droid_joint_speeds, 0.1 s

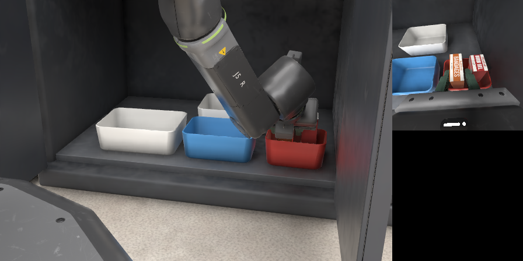R joints 76 109 31 -72 -25 -131, 326 -769 137, 56 -55 -62, -70 -71 0, 36. Torso joints 64. Camera -350 -147 487, 80 -48 -36, -52 -85 -1

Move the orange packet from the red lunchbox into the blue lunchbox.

[0.00, 0.00, 0.00, 0.00, 0.00, 0.00, 0.71, 0.000]
